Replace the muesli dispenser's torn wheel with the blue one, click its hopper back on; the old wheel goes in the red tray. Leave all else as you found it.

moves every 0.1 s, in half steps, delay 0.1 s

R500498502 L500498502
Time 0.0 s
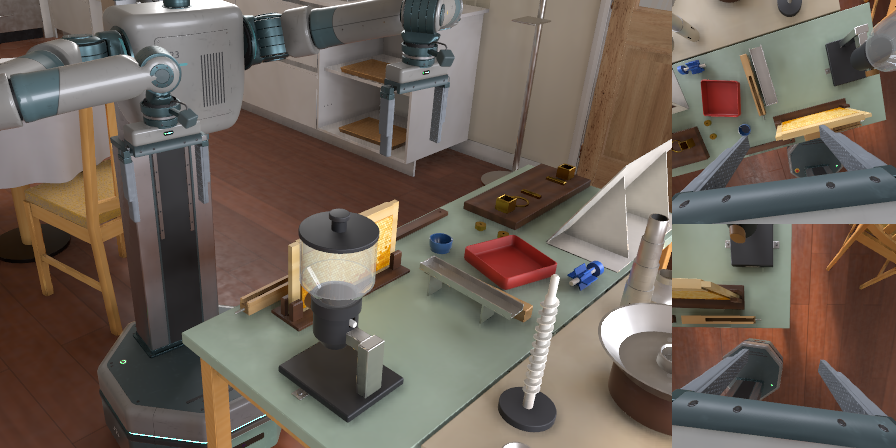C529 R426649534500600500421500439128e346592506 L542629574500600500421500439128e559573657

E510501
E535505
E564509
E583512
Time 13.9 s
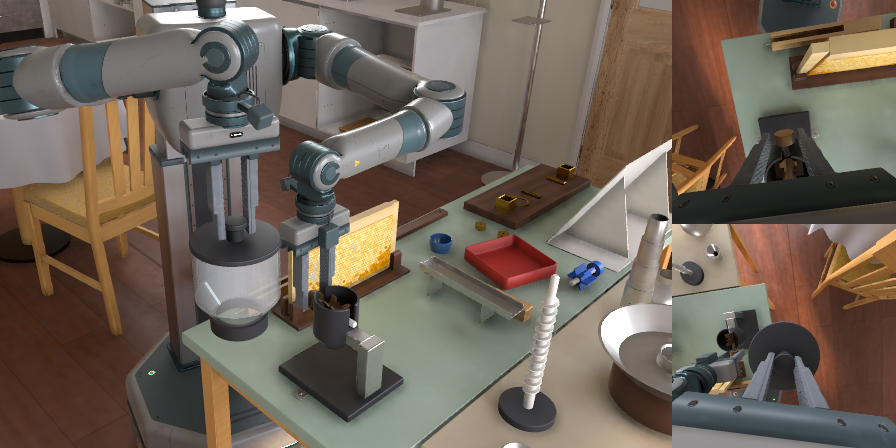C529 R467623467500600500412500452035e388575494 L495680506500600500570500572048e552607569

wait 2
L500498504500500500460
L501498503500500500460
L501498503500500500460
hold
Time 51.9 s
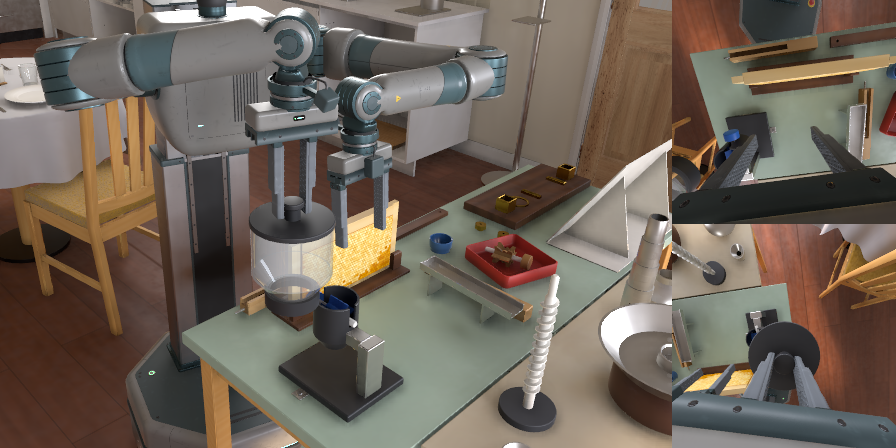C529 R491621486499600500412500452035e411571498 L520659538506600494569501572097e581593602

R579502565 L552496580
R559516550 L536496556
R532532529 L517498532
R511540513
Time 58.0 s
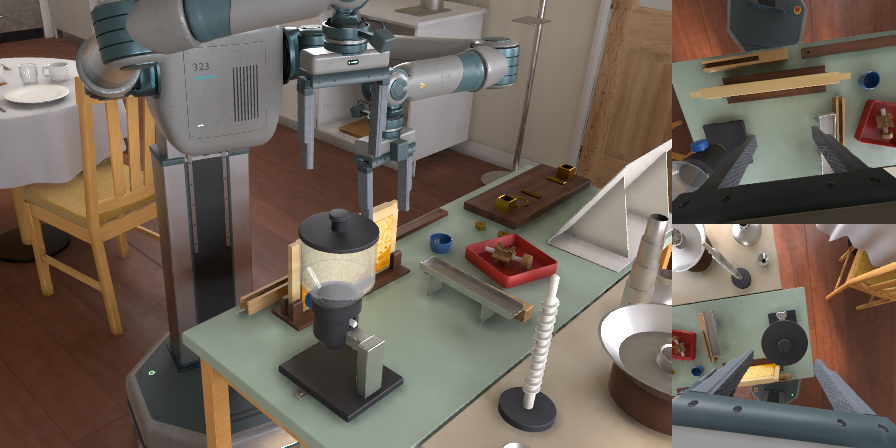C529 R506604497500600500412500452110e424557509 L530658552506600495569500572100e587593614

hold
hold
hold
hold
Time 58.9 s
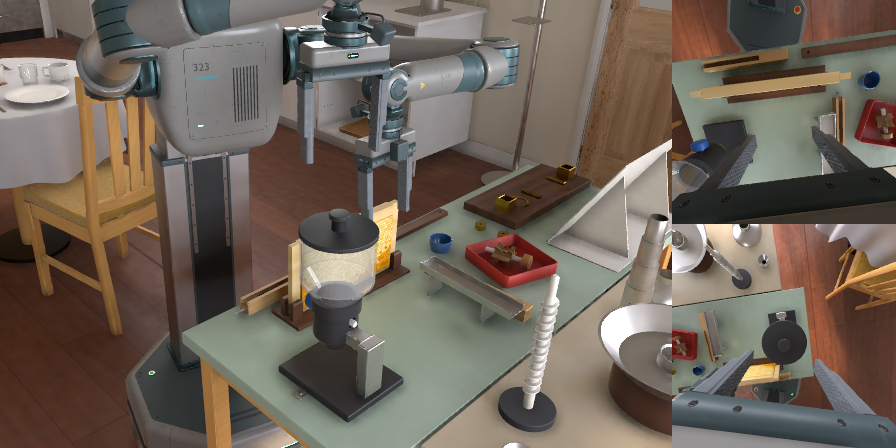C529 R506603497500600500412500452110e424557509 L530658552506600495569500572100e587593614

done
